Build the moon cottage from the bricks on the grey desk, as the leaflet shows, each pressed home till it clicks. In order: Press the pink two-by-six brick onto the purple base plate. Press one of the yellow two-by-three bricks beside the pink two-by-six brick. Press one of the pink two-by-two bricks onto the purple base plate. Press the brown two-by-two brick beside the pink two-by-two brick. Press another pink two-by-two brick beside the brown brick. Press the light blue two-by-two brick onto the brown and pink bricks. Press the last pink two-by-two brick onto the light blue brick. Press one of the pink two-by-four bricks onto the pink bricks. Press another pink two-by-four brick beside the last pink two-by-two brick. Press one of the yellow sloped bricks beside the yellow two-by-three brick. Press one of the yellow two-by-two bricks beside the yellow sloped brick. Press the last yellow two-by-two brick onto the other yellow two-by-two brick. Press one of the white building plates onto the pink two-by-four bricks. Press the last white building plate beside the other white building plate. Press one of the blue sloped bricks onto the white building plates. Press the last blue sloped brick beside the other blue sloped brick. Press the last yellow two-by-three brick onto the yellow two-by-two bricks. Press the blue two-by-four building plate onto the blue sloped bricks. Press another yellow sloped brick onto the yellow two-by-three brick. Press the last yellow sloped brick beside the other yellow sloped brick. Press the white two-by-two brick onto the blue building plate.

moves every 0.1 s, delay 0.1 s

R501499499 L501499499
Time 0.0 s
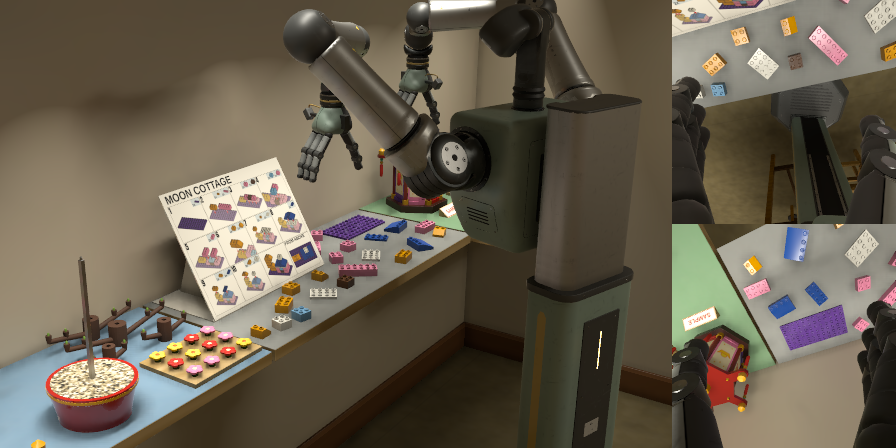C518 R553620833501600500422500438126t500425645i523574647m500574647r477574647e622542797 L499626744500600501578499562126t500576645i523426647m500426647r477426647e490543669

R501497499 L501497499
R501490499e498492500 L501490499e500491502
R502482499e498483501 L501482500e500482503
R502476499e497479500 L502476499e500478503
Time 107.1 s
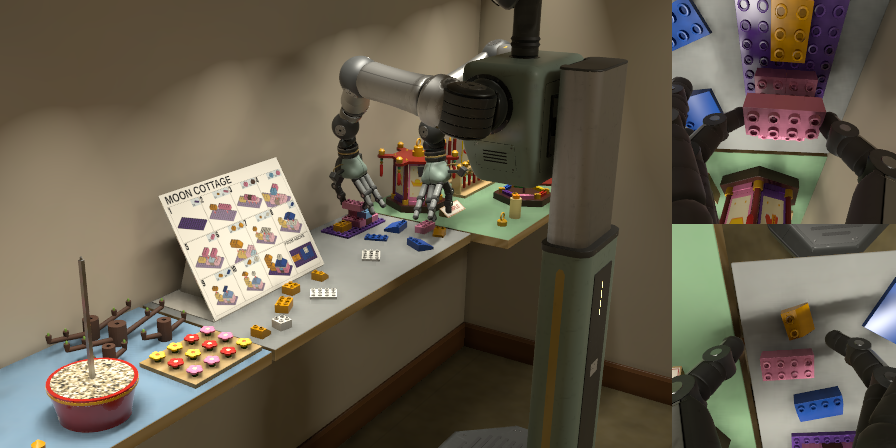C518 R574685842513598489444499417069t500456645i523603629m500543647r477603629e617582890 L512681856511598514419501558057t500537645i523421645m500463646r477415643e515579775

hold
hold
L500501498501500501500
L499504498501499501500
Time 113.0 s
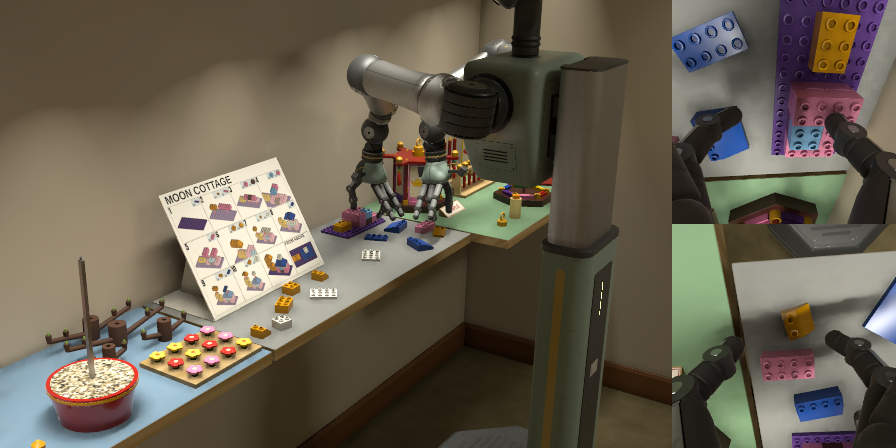C518 R574685842513599489444499417069t500456645i523603629m500543647r477603629e617582890 L522684850492599507418489557070t500544644i523397629m500457646r477399630e520579779

L502511497t500501501
L502515497
L502518497
L501518497
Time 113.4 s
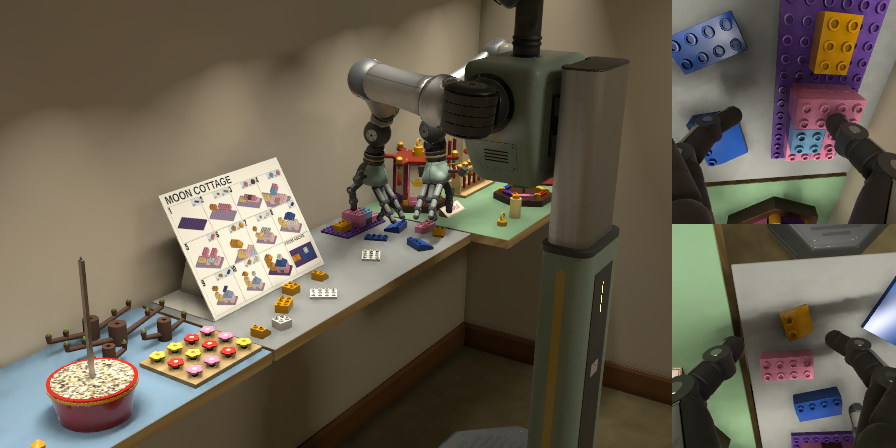C518 R575685842513599489444499417069t500456645i523603629m500543647r477603629e617582890 L522685850489599508418486556071t500545644i523397629m500457646r477398629e520581779

L500516498t500500502
L499510498
L499503499t500499503
L498498499
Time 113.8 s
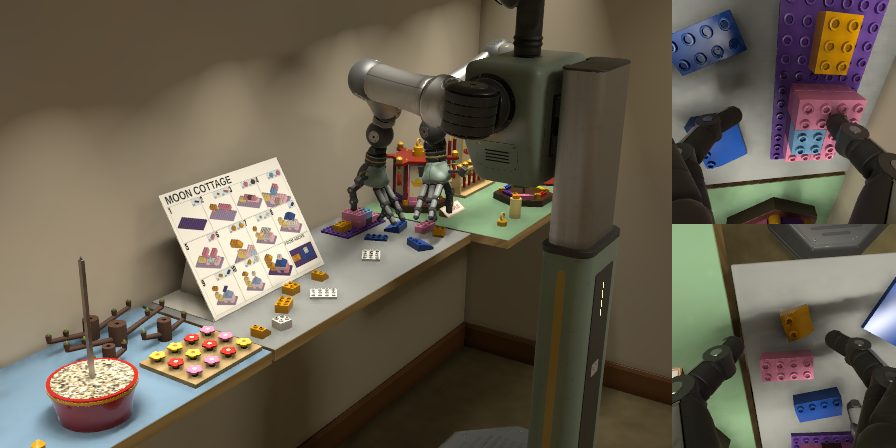C518 R575685842513599489444499417069t500456645i523603629m500543647r477603629e617582890 L522686850487599510419484556071t500546644i523397629m500457646r477398629e519581779

L499495498
L500496497
hold
Lt500500499
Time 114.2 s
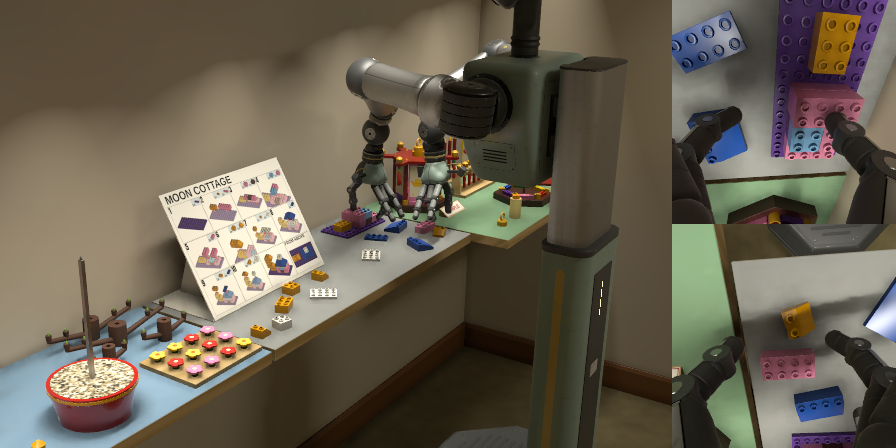C518 R574685843514598489444499417069t500456645i523603629m500543647r477603629e617582890 L521684850491599507418489557071t500545646i523397629m500457646r477398629e519580779

hold
L501498499
L500494499
L499489497
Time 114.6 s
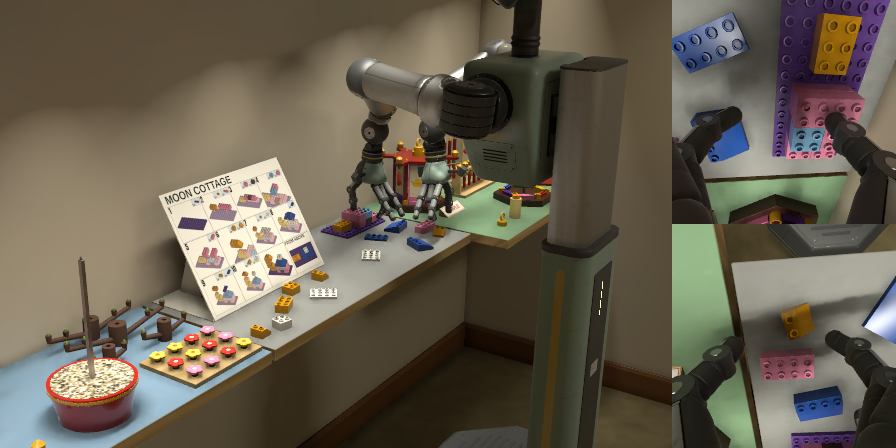C518 R574685842513599489444499417069t500456645i523603629m500543647r477603629e617582890 L522684850492599506418490557070t500545646i523397629m500457646r477398629e520580779

L497487487
L494488475501499498500
L489493461501499497500
L486498450501499497500
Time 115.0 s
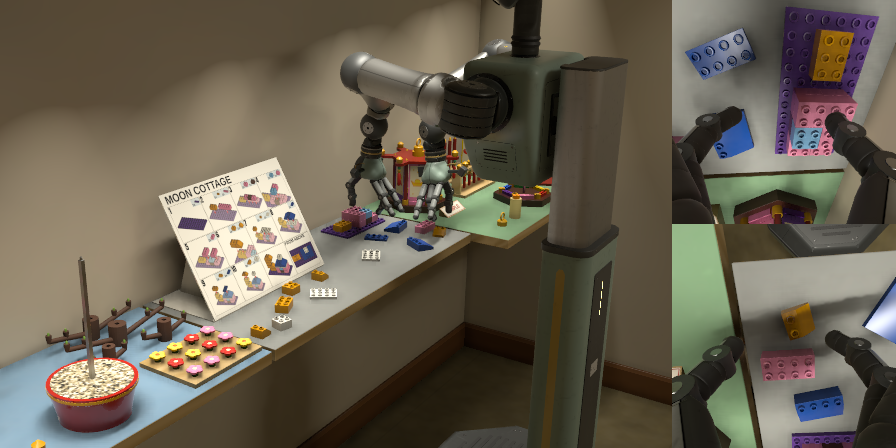C518 R574685842513598489444498417069t500456645i523603629m500543647r477603629e617582890 L520679845493600507418490556071t500545645i523397629m500457646r477398629e514576774

R497499500 L487502445500499496500
R493500504 L488503442500499496500e466496453
R487500508 L489502441500499496500e470496451
R483501511 L489502440500499496500e473497448
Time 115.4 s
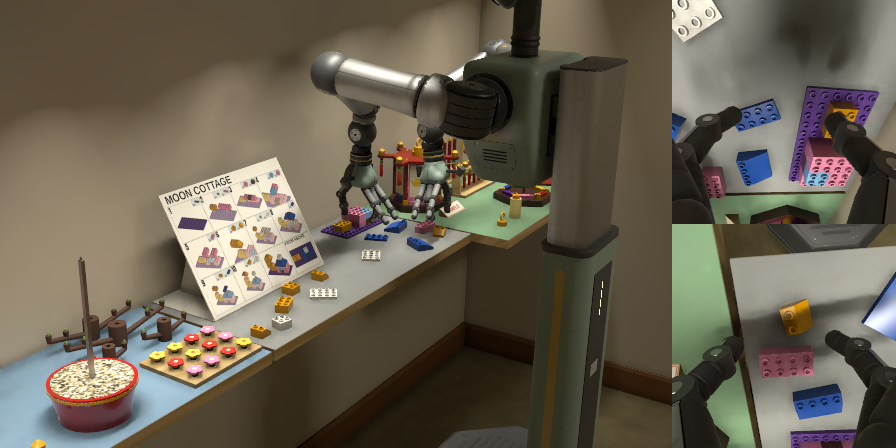C518 R573685843514598489444499417069t500456645i523603629m500543647r477603629e616582890 L514680822497600508417493555071t500545645i523397629m500457646r477398629e497573754

R482503512500501499500 L488503441500499496500e477500447
R484506511 L488503442501499496500e481500444
R490507506 L487503443501499497500
R496506502 L486502444500499497500
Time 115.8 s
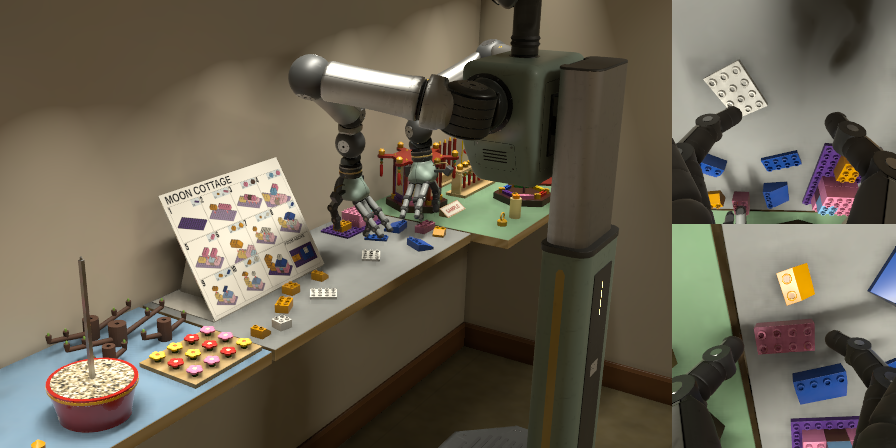C518 R565687848515598489443499418069t500456645i523603629m500543647r477603629e612582888 L509681797503600509416497554071t500545645i523397629m500457646r477398629e487572730

L484502444500499496500
L481503446501500496500
L477504451501500497500
L472504457500499497500e505511449
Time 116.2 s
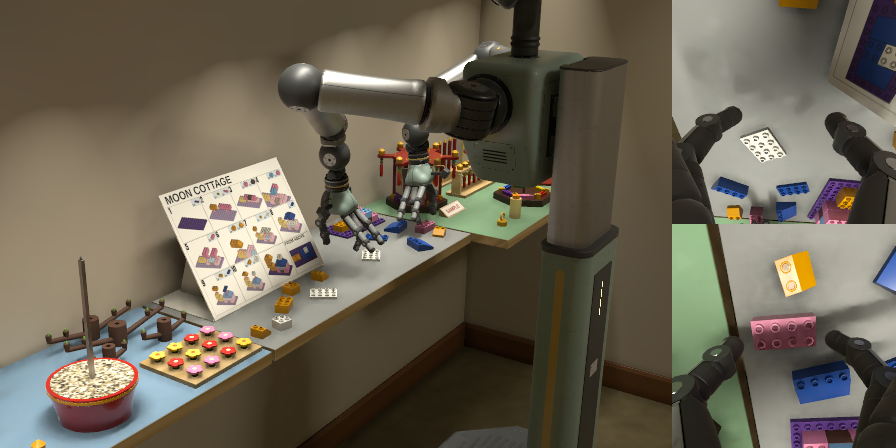C518 R564689849515598489443499417069t500456645i523603629m500543647r477603629e611583888 L502682773507599511415501553071t500545645i523397629m500457646r477398629e484574702

L475505467500499497500
L480507474500499497500
R501500500 L488507485500499497500
L493506492e501508494
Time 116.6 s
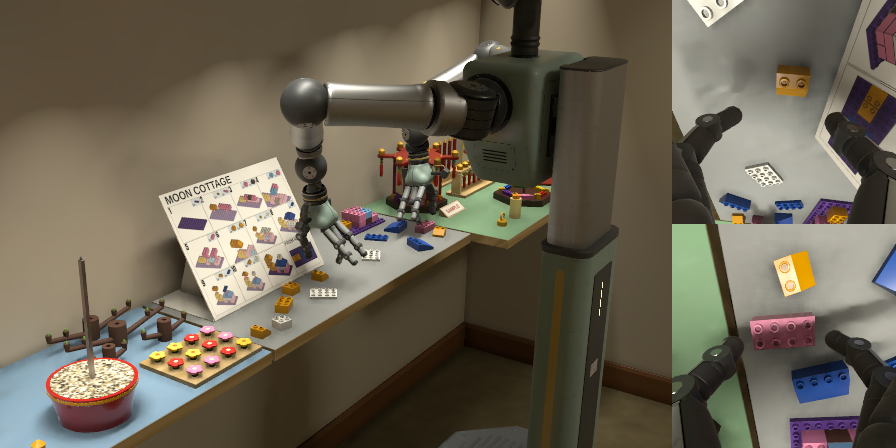C518 R564688849514598489443499418069t500456645i523603629m500543647r477603629e611583888 L491685756513598512415505552071t500545645i523397629m500457646r477398629e487578683

L498503497500500500500
hold
hold
L502500500500500500500
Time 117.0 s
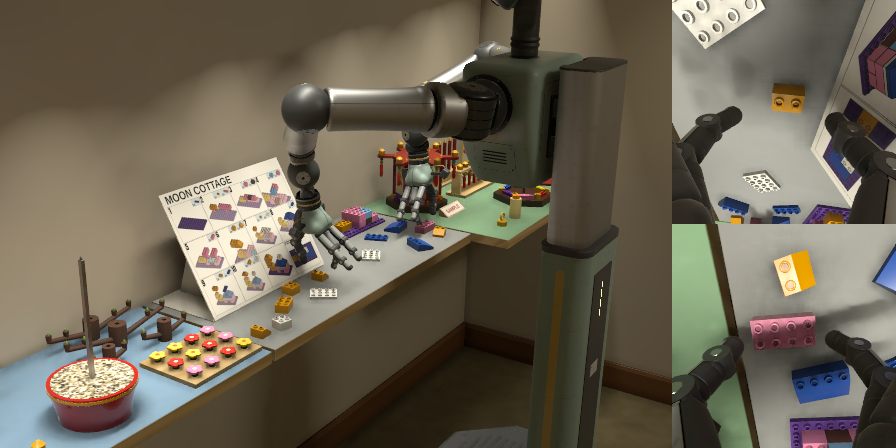C518 R564689849514598489443499418069t500456645i523603629m500543647r477603629e611583888 L489687755514598512415505552071t500545645i523397629m500457646r477398629e487580682

hold
hold
R501500500 L501499501
R501500501
L502499501
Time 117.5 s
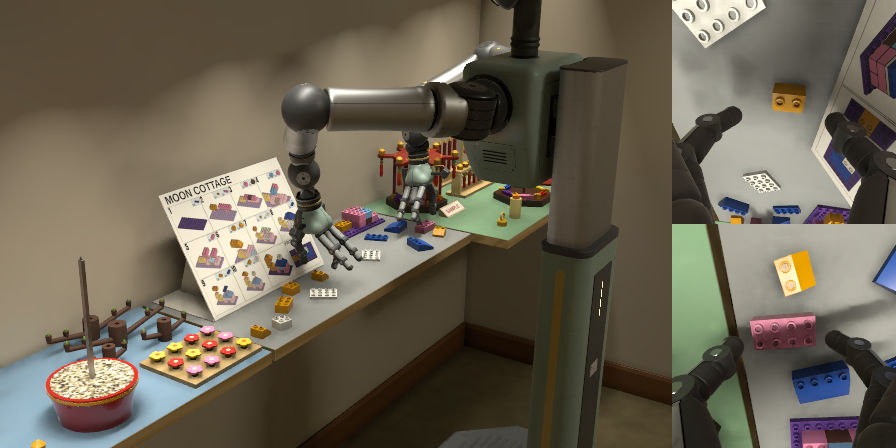C518 R564689849514598489443499417069t500456645i523603629m500543647r477603629e611583888 L490687755514598512415505552071t500545645i523397629m500457646r477398629e487580682

hold
L501499500
hold
R501502499
R501507499501500501500
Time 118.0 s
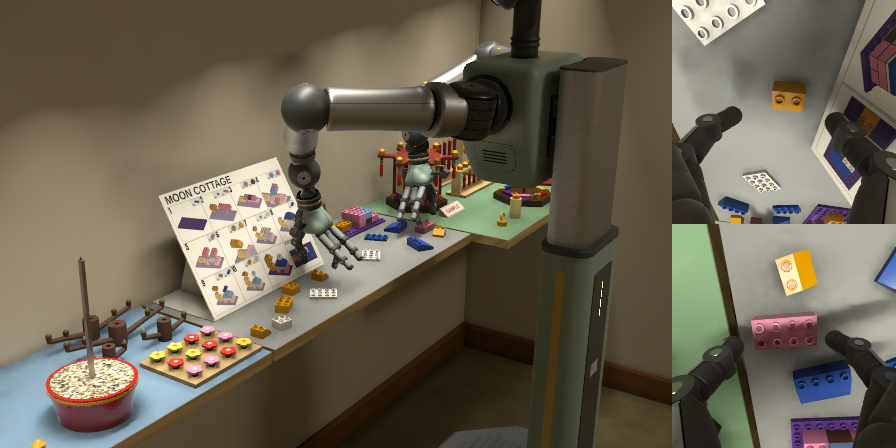C518 R564689849514598489443499418069t500456645i523603629m500543647r477603629e611583888 L490687755514598512415506552071t500545645i523397629m500457646r477398629e487580682

R502511499
R502512499500499501500
R501511499
R500509499
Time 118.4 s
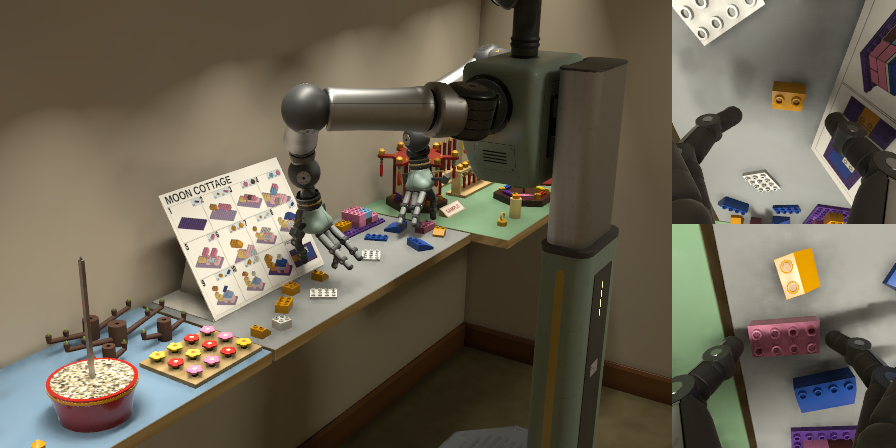C518 R564693849514599490444499417069t500456645i523603629m500543647r477603629e611586888 L490687755514598512415505552071t500545645i523397629m500457646r477398629e487580682

R500505500
R501502500
hold
hold
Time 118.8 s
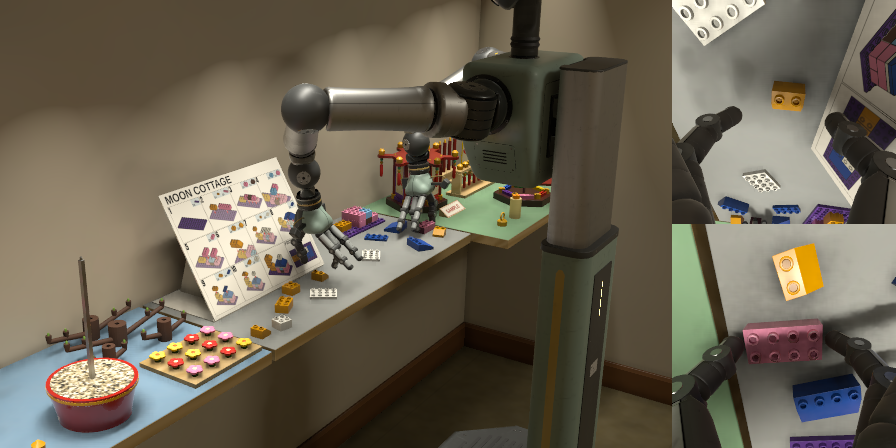C518 R564696849513599490444499417069t500456645i523603629m500543647r477603629e610588888 L490687755514598512415505552071t500545645i523397629m500457646r477398629e487580682

hold
Rt500503500m500497500 Lt500497499m500503500
Rt500506500m500493500 Lt500494499m500507500
Rt500510500m500490500 Lt500491499m500510500
Rt500503500m500498500 Lt500489500m500512500
Rt500509499i500498502m500486498r500498502 Lt500488500m500511500
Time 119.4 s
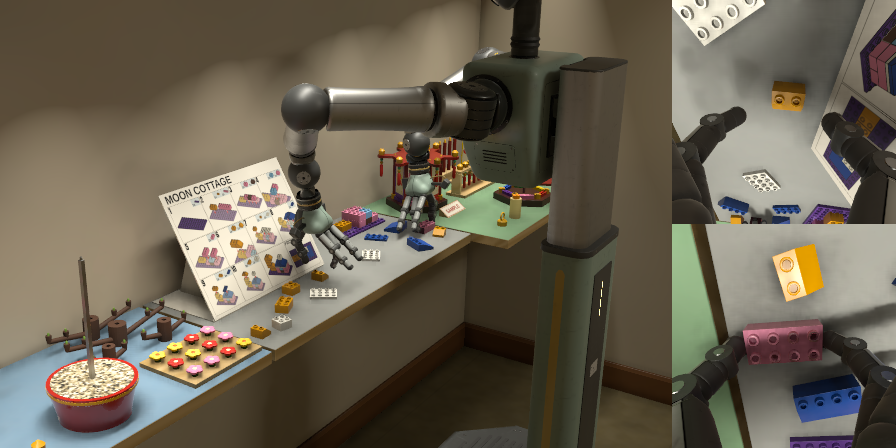C518 R564696849513599490444499417061t500460645i523603629m500538647r477603629e610588888 L490687755514598512415505552061t500540645i523397629m500462646r477398629e487580682

Rt500522495i500495505m500466490r500495504 Lt500493499i500501501m500510498r500501501
Rt500534489i500494505m500449478r500494505 Lt500500501i500500499m500501500r500499500
Rt500535488i500494505m500450477r500494505 Lt500499500m500501500
Rt500537487i500494505m500448476r500494505 Lt500498500i500500499m500502500
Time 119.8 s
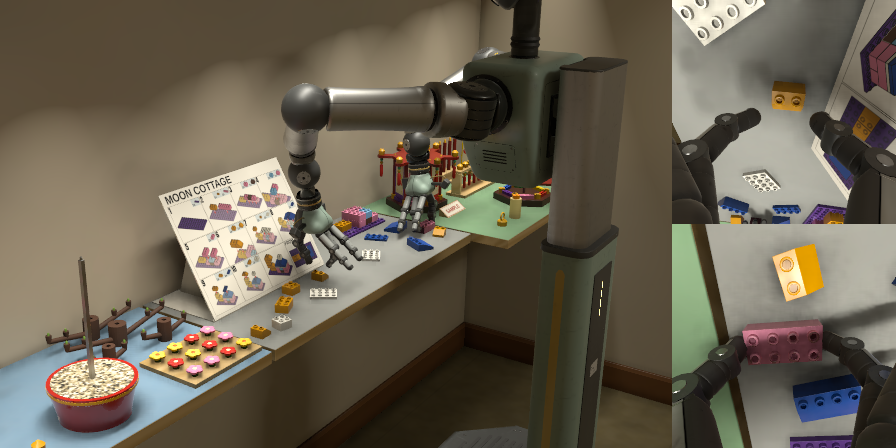C518 R564696849513599490444499417057t500462645i523599632m500536646r477599632e610588888 L490687755514598512415506552041t500531644i523398630m500473645r477397629e487580682

Ri500494505r500494505 Lt500484496i500501500m500522494r500503503
Ri500493505r500493505 Lt500499500i500497497m500500501r500500499
Lt500499500m500500501r500499499
Lt500504502m500490503r500498498
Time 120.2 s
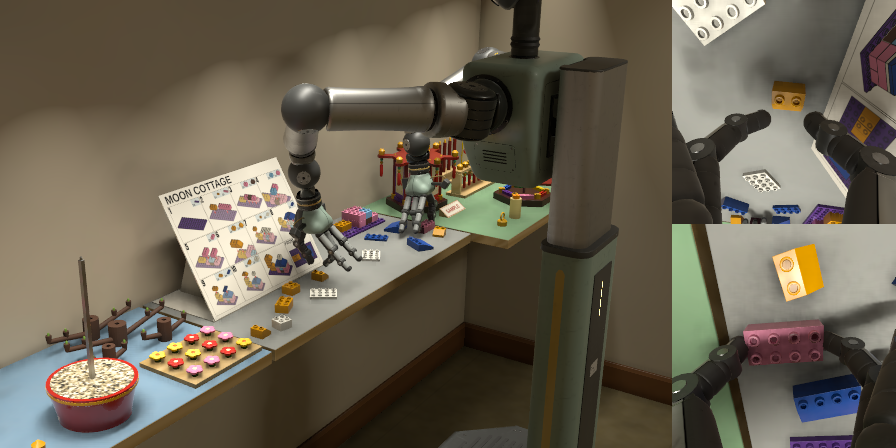C518 R564696849513599490444499417057t500463645i523592638m500537646r477592638e610588888 L490687755514598512415505552023t500524643i523403634m500484644r477399631e487580682

Ri500496502r500497502 Lt500502501r500496497
Ri500496503r500496502
Lm500498500r500498498
R501498499i500496502
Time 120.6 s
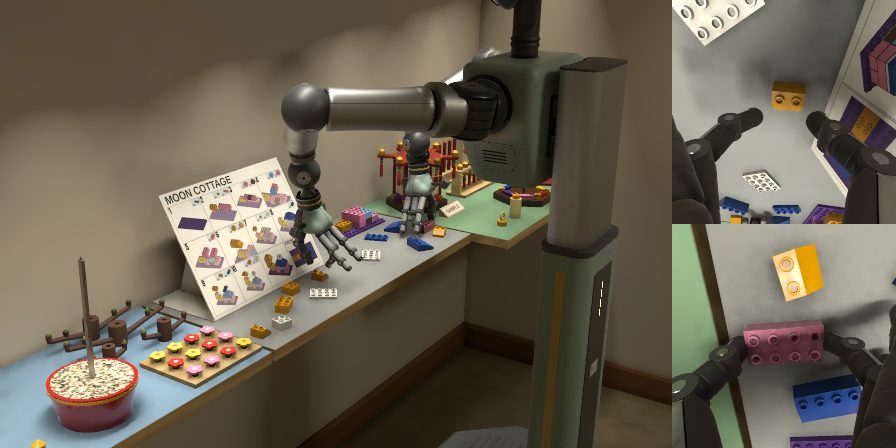C518 R564696849513599490444499417057t500463645i523587641m500537646r477588641e610588888 L490687755514598512415505552037t500528645i523402633m500474647r477398630e487580682

R501495499i500501499r500496502 Li500498498
R500489500500497500500
R499483501500491500500i500499500r500495502e496487499
R493479503500484500500e489482496 Li500498498
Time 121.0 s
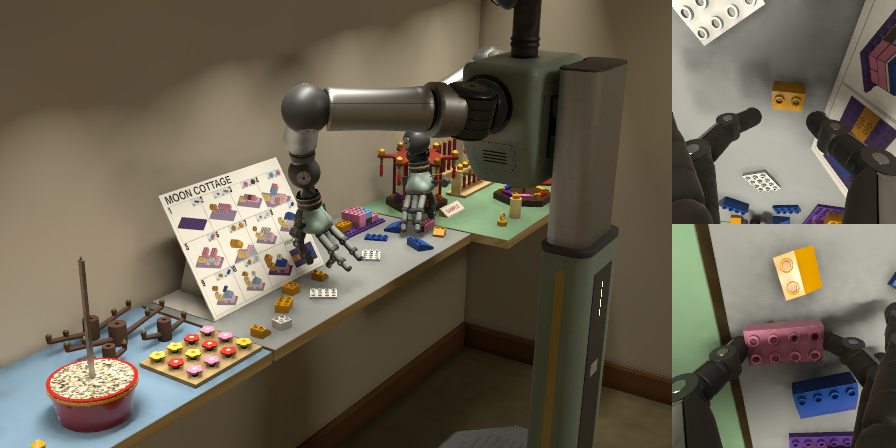C518 R564694849513599490446499416057t500463645i523586642m500537646r477583643e610586888 L490687755514598512415506552038t500528645i523403634m500473646r477397629e487580682

R483479508500477500500i500496502r500497501 Li500497497
R474483512500473499500i500496502r500497501
R469487515501471499500 Li500495496
R467491516500472500500
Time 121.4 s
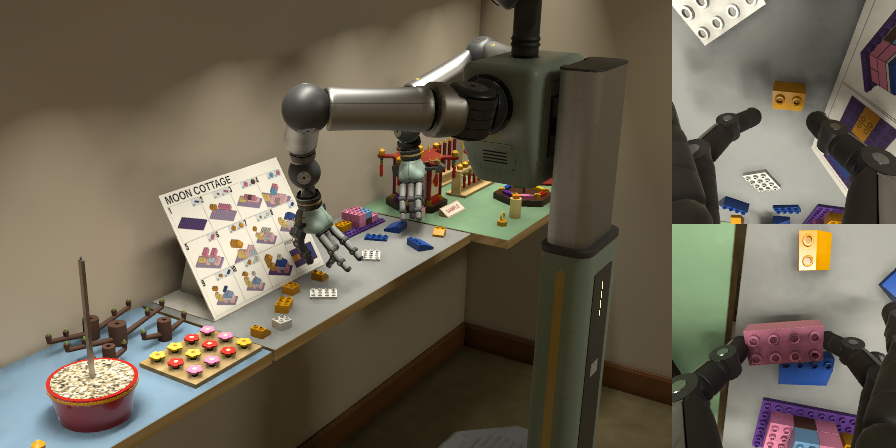C518 R557685852516599494475499403057t500463645i523583643m500537646r477579644e603579885 L490687755514598512415505552038t500528645i523405636m500473646r477397629e487580682

R466492517500471500500i500497501 Li500496496
R466494517500471500500 Li500496496
R466494517501471500500e472490481 Li500496496
R468495516501472501500e473492480 Li500493494
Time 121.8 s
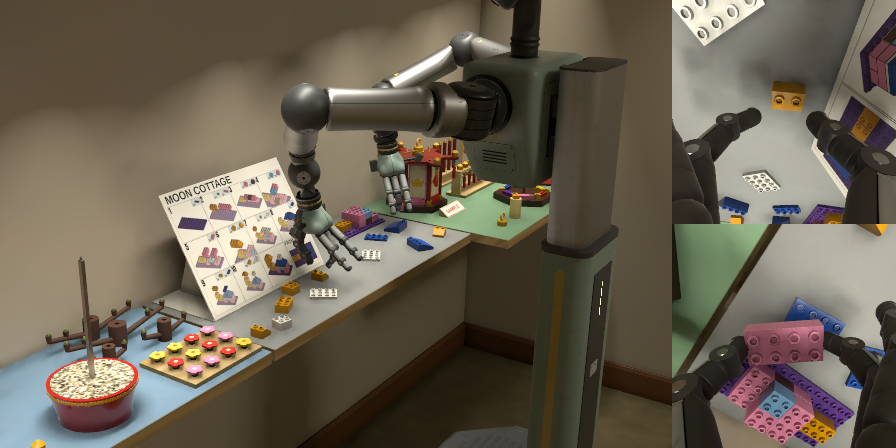C518 R541682860518598501519498402057t500463645i523579645m500537646r477578645e591575878 L490687755514598512415505552038t500528645i523402634m500473646r477397629e487580682

R469496515501471500500e475494480
R473498514500471500500e478495481 Li500496496
R478499512500471500500
R484502508500474501500
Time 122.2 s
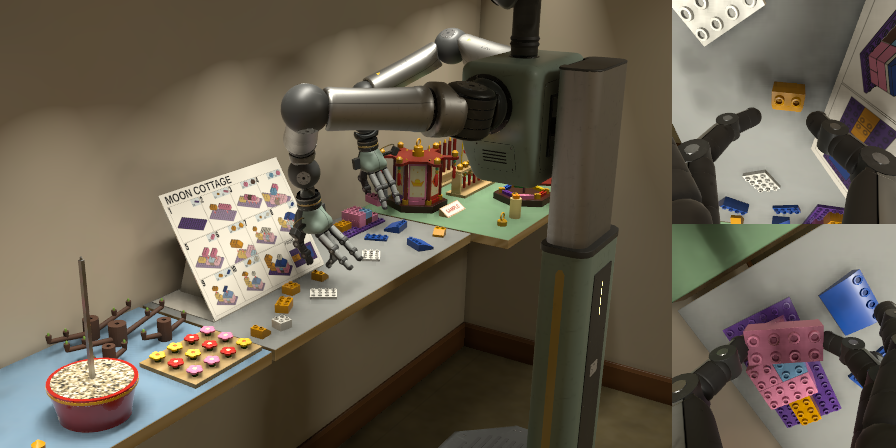C518 R527681866516598509558498419057t500463645i523578645m500537646r477578645e580572870 L490687755514598512415505552038t500528645i523397629m500473646r477397629e487580682

R492504504500479501500
R498503502501486500500
hold
R501500500500498501500
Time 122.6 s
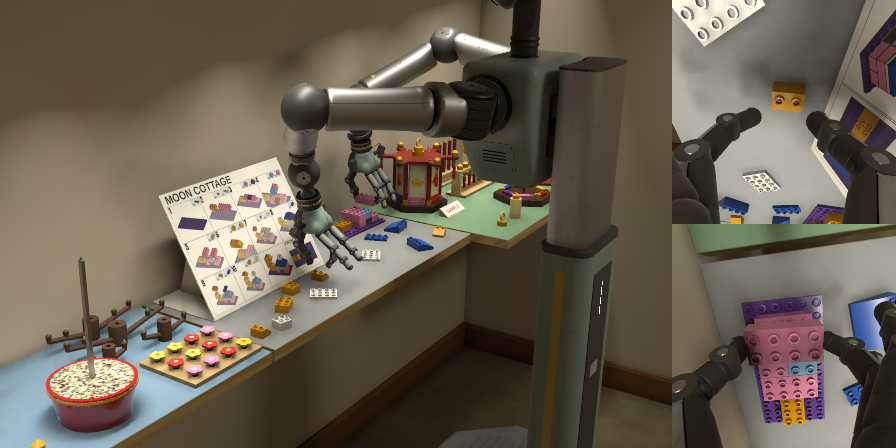C518 R522683869512598513581498441057t500463645i523578645m500537646r477578645e577571867 L490687755514598512415505552038t500528645i523398629m500473646r477397629e487580682

hold
hold
hold
hold
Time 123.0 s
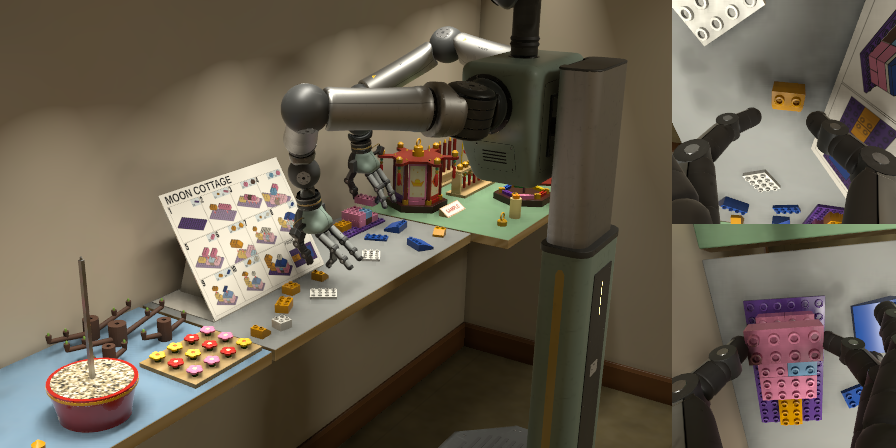C518 R522683869511598514582499443057t500463645i523578645m500537646r477578645e578571867 L490687755514598512415505552038t500528645i523398629m500473646r477397629e487580682

R502499500
R503499501
hold
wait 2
R501502499499501500500 L501505501
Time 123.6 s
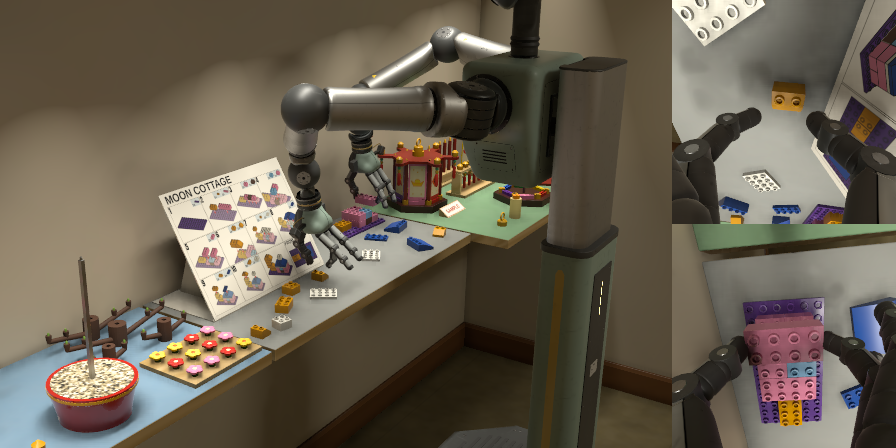C518 R523683869511598514582499442057t500463645i523578645m500537646r477578645e578571867 L490687755514598512415505552038t500528645i523398629m500473646r477397629e487580682

R501504499499501499500e496512499 L501511503500501500500
R501508500e497514500 L501513502
R500510500e498512500 L500513501
R501509499e497512499 L501510500
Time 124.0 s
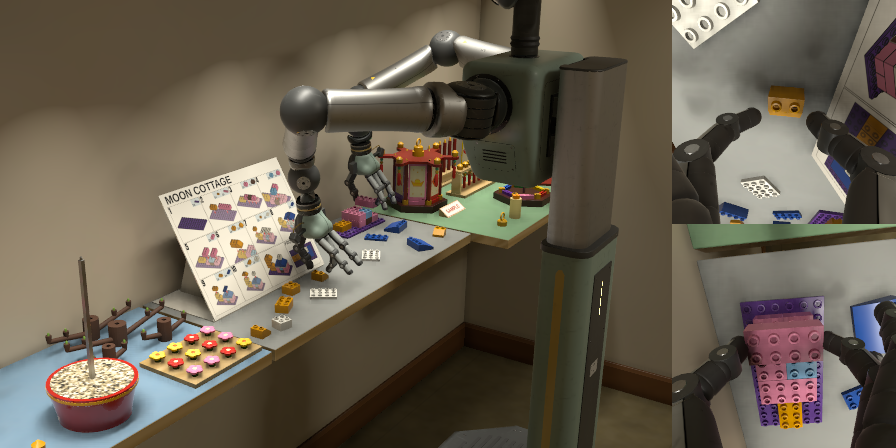C518 R522685869512598513581498442057t500463645i523578645m500537646r477578645e577574868 L490691756514598512415506552038t500528645i523398629m500473646r477397629e487581684

R501508499e497508498 L501507500
R501506499e497506498
R501505499e497506498
R501505500 L501499500
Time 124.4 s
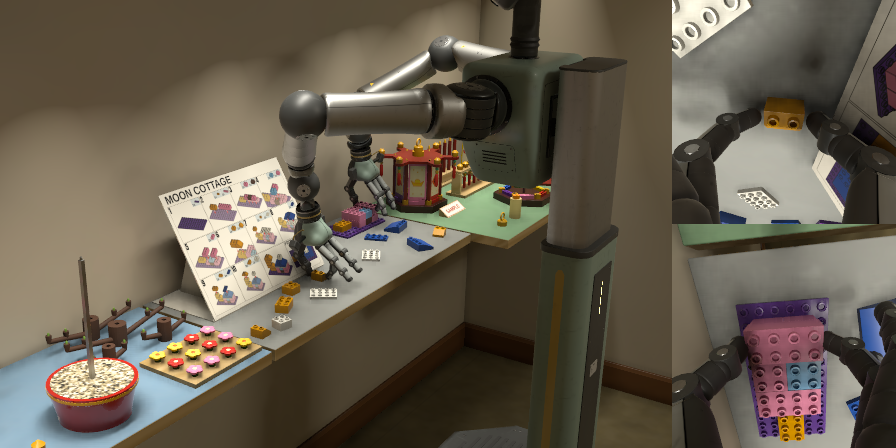C518 R522689869512598513581498442057t500463645i523578645m500537646r477578645e577578867 L489694756514598512415506552038t500528645i523398629m500473646r477397629e486583685

R502507501
R502510501
R502512501
hold
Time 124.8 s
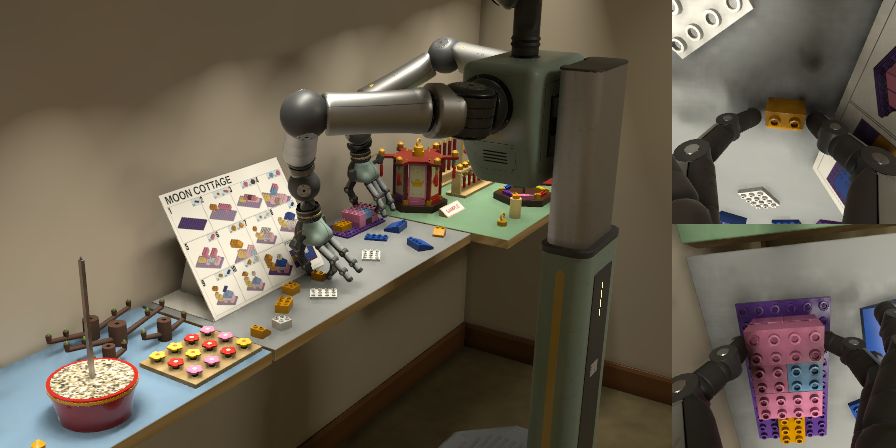C518 R522690869512598513581498442056t500463644i523578645m500537646r477578645e576578867 L490694756514598512415505552038t500528645i523398629m500473646r477397629e486583685

hold
R502506500
R502502500
R502502500
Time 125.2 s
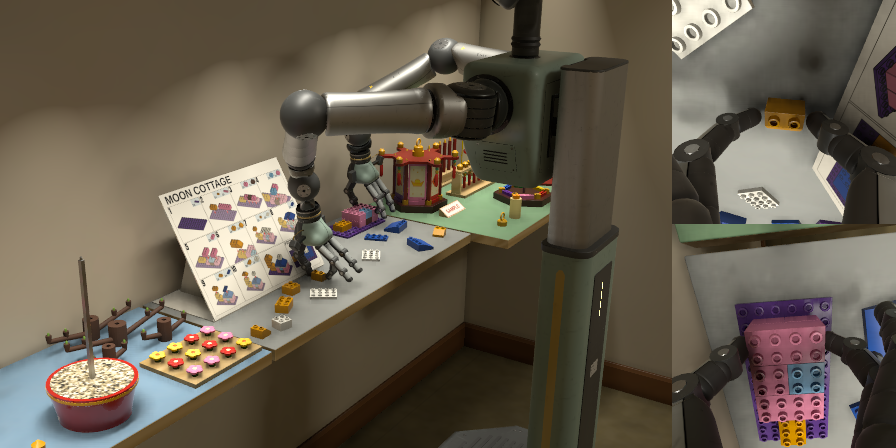C518 R522690869512598513581498442056t500464644i523578645m500538646r477578645e576579867 L490695756514598512415506552038t500528645i523398629m500473646r477397629e486583686

hold
hold
R502501500t500527492m500458485 Lt500498500m500501500
R502500500t500510499m500484498 Lt500495500m500505500
R502499500t500499500m500500501 Lm500508500
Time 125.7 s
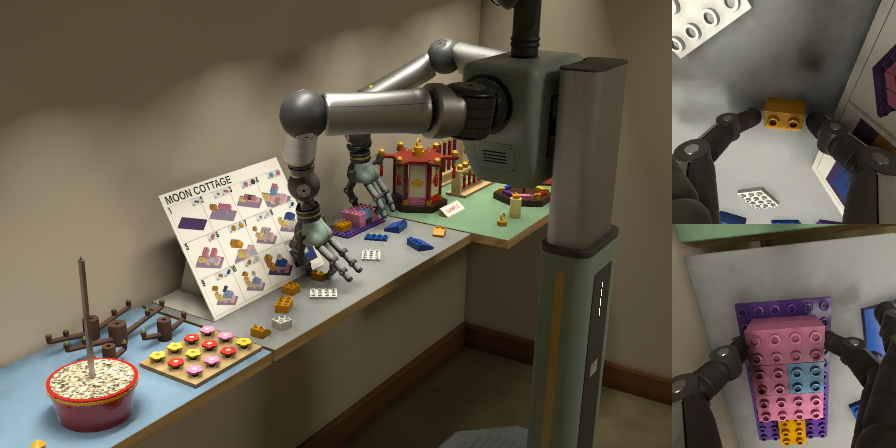C518 R522690869512598513581498442057t500463644i523578645m500537646r477578645e576579867 L489695756514598512415506552037t500528645i523398629m500473646r477397629e486583685

Lt500495500m500505500
R502497500m500501500 Lt500495500m500505500
R502495500t500500499 L502498500t500494498i500501501m500510497r500501501
R502491500t500497500i500502499m500502499r500502499 L502493500t500481493i500503503m500529487r500505504
